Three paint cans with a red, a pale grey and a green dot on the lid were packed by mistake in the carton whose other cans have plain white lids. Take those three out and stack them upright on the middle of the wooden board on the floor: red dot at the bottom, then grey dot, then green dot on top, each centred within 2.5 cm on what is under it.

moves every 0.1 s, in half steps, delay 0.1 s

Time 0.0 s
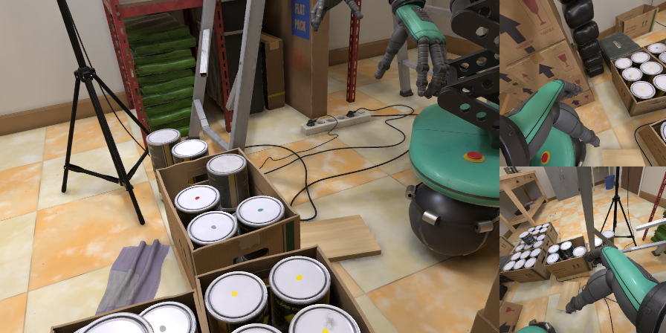C531 R560563536504565424400509502096t515488623i521606624m504606625r487607622l472604602e666541583 L570571430474596487458501591096t515512623i521394624m504394625r487393622l472396602e557470403

hold
R502508500e499504508 L502506500
R502524500500500498500e499514520 L502520500500500498500e481510518
R502534500e497526527 L502532500e476518523
R498524500e495524529 L498530500e480522516
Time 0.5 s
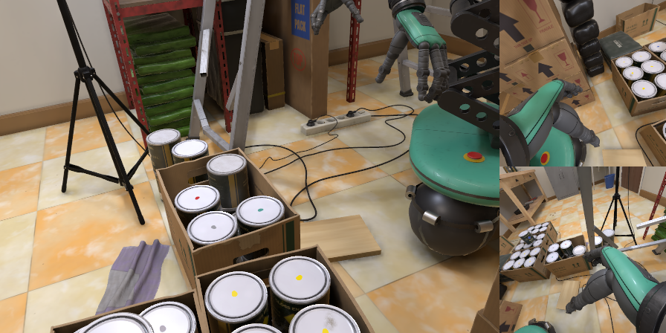C531 R561566536505565424400510502096t515488623i521606624m504606625r487607622l472604602e666542585 L570575430475596487458501591096t515512623i521394624m504394625r487393622l472396602e555471404

R498504500500500502500e494510525 L500516500e491516506
R500492500e499496514 L500502500500500500500e496504503
hold
R500500500
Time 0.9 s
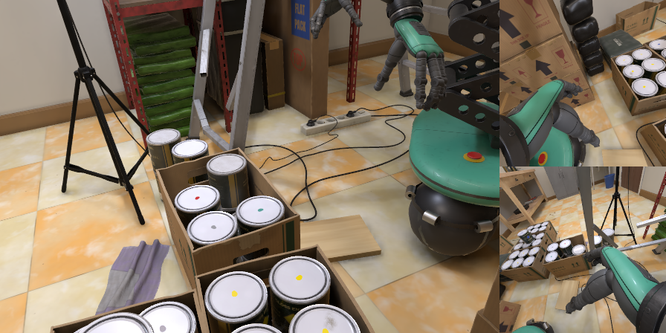C531 R560568536504565425400509502096t515488623i521606624m504606625r487607622l472604602e665545590 L570577430475596487458501591096t515512623i521394624m504394625r487393622l472396602e553474406

hold
hold
L500500500500498500500
L504504501502490500500
L507512503508480499500e510498486
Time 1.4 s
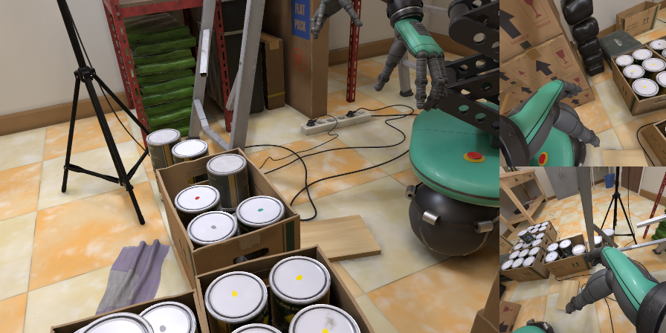C531 R560568536504565424400509502096t515488623i521606624m504606625r487607622l472604602e665544590 L570578430476596487457501590096t515512623i521394624m504394625r487393622l472396602e553474406

L509518506514470498500e517498481
L510522512518460499500e522500476
L514528520522448500500e527502469
L510532531528438499500e534508465
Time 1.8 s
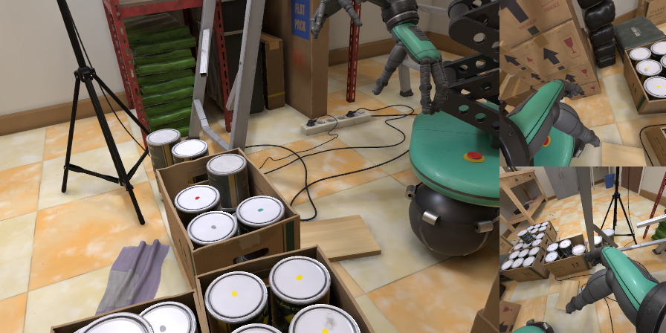C531 R560568536504565424400509502096t515488623i521606624m504606625r487607622l472604602e665544590 L572581431479597491439495579096t515512623i521394624m504394625r487393622l472396602e556474403

L502532546535428500500e541508458
L489532563541418503500e547516457
L472530580545408504500e551526456
L450524592552400505500e553534458
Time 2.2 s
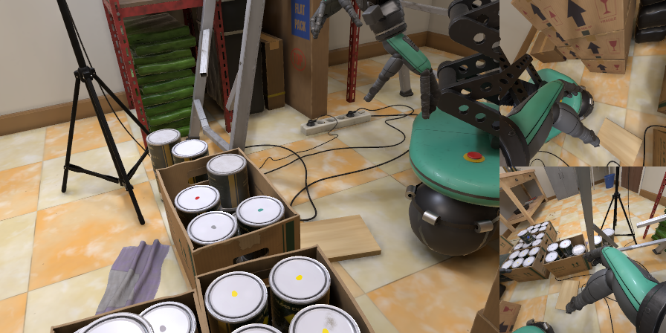C531 R560568536504565424400509502096t515488623i521606624m504606625r487607622l472604602e665544590 L572588441480598503409480536096t515512623i521394624m504394625r487393622l472396602e564477395

L424514597556392506500e558542461
L396504598558386508500e557554467
L370494588560380507500e557562476
L348486570562378505500e552570483
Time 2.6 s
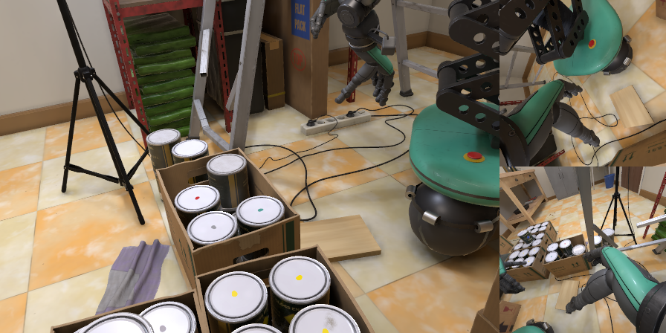C531 R560568536504565424400509502096t515488623i521606624m504606625r487607622l472604602e665544590 L557591461466592519414478453096t515512623i521394624m504394625r487393622l472396602e575485387

R500498500 L336480546563376503500e546578494
L334480516561376501500e541584503
L341490488559376498500e535588512
L356502469558380494500e527590524
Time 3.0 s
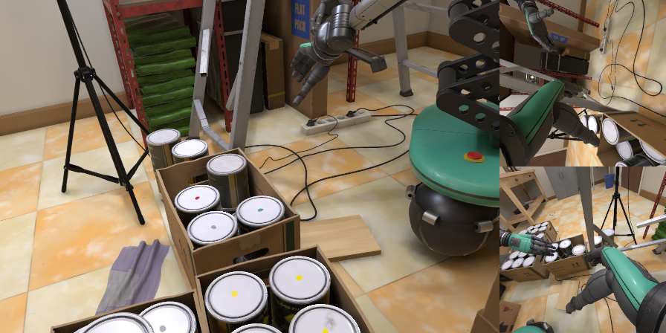C531 R560568536504565424400509502096t515488623i521606624m504606625r487607622l472604602e665544590 L523588471447583517486511402096t515512623i521394624m504394625r487393622l472396602e584501385

L378516455553384488500e522590533
L408532452548390485500e516588542
L437550452541398480500e507580550
L461560464537408477500e499572553
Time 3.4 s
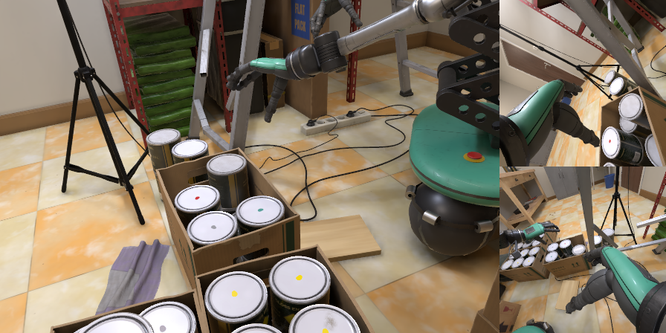C531 R560568536504565424400509502096t515488623i521606624m504606625r487607622l472604602e665545590 L497591462446584502564542435096t515512623i521394624m504394625r487393622l472396602e588518392

L484566478532416474500e494564556
L503568491526426473500e490556557
L515560505522436474500e488546555
L523554514517446472500e485538551
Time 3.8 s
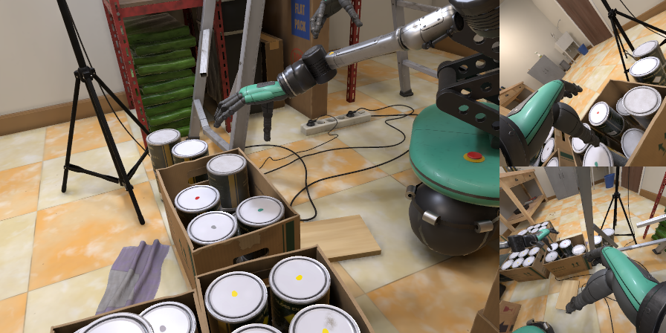C531 R560568536504565424400509502096t515488623i521606624m504606625r487607622l472604602e665544590 L493605457464593494593536496096t515512623i521394624m504394625r487393622l472396602e587532403

L526546520512456476500e484532548
L526536522508466478500e487524541
L524526522507474482500e490518532
L517516517504482487500e490512524
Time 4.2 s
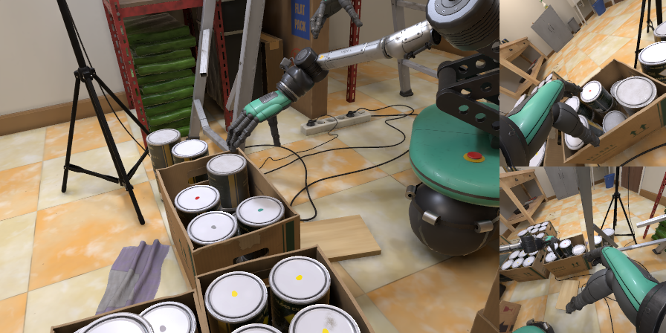C531 R560568536504565424400509502096t515488623i521606624m504606625r487607622l472604602e665544590 L499616460484599495594517531096t515512623i521394624m504394625r487393622l472396602e584539413

L512512510501490492500e495508515
Le497502507
hold
L500498500500500500500
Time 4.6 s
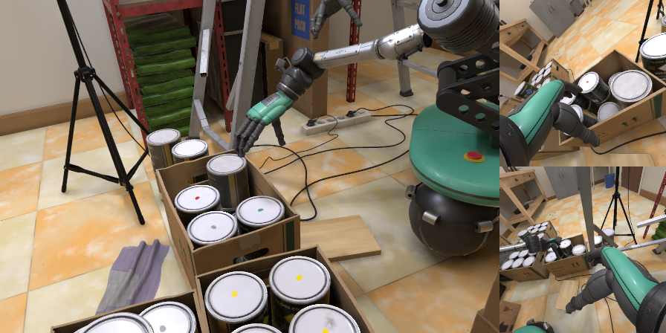C531 R560568536504565424400509502096t515488623i521606624m504606625r487607622l472604602e665544590 L502618463490599496591511539096t515512623i521394624m504394625r487393622l472396602e583540416

hold
L500500500t500499500i500501500m500502500r500502500l500501501
L500512502t500493501i500507501m500507500r500507500l500505503
L503530504t500488501i500512501m500512500r500512500l500508504
L503540504t500485501i500514501m500512500r500512500l500508504
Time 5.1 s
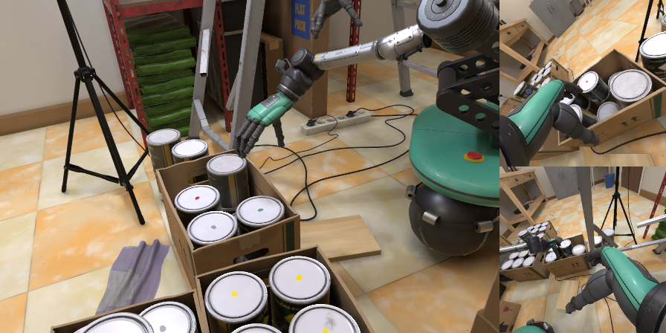C531 R560568536504565424400509502096t515488623i521606624m504606625r487607622l472604602e665544590 L502620463490599496591511539094t515507624i521399625m504398625r488398622l472399604e583541417

L503542504t500487500i500512500m500512500r500512500l501508504
L501542504t500488500i500511500m500512500r500512500l501507503
L501542504t500487500i500511500m500512500r500512500l500511502
L500542502t500487500i500512500m500512500r500512500l500512501
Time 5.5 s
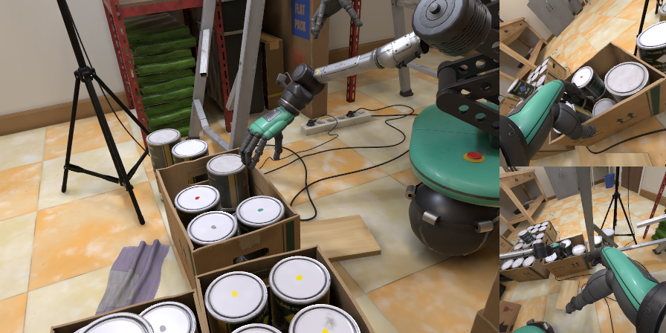C531 R560568536504565424400509502096t515488623i521606624m504606625r487607622l472604602e665544590 L502629464491599496591510539061t515491624i521416626m504415625r488414622l473410609e584543422

L500542500t500489500i500512500m500512500r500512500l500511500
L500542502t500491500i500505500m500511500r500510500l500510500
L500542500t500498500i500505500m500505500r500505500l500504500
L502544500t500498500i500503500m500503500r500503500l500504500
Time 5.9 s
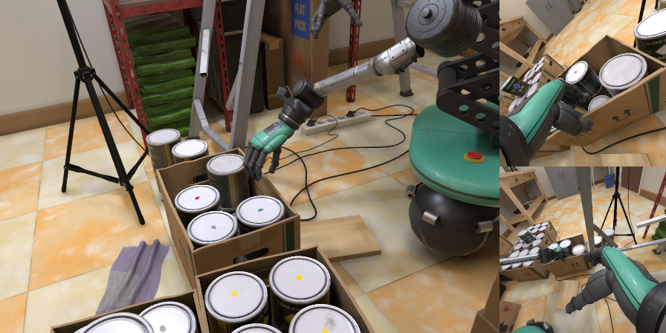C531 R560568536504565424400509502096t515488623i521606624m504606625r487607622l472604602e665544590 L502638464491599496591510539034t515477625i521427626m504429625r488428622l473424610e583546428

L502542500t500495499i500505499m500502499l500503500
L500538500502500500500t499500500i500501500m500501500l500500499
L500536500t500499500l500502500
L500524500t500501500
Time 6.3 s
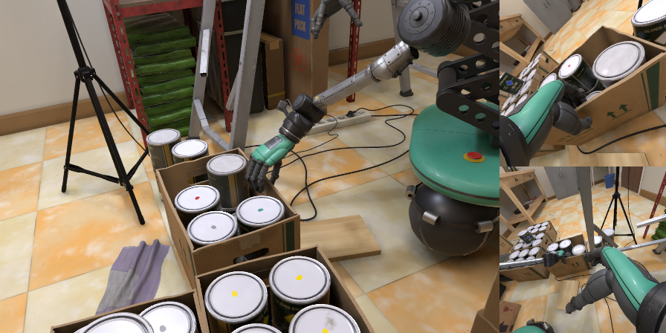C531 R560568536504565424400509502096t515488623i521606624m504606625r487607622l472604602e665544590 L502647464491600496592510539030t515475624i521431625m504431625r488430622l473427609e582548435

hold
L500500500
Lt500499500i500503500m500502500r500502500l500501500
Lt500496500i500506500m500505500r500505500l500505500
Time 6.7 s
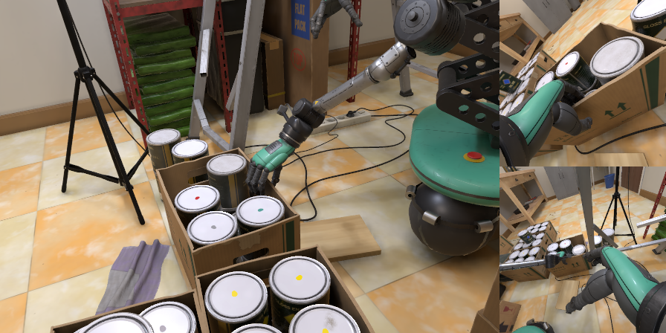C531 R560568536504565424400509502096t515488623i521606624m504606625r487607622l472604602e665544590 L502650464491600497592510539030t515476624i521430626m504431625r488430622l473429609e582548438

Li500506500m500505500r500505500
Lt500496500i500506500m500505500r500505500l500505500
Lt500496500i500506500m500505500r500505500l500505500
Li500506500m500505500r500505500l500505500
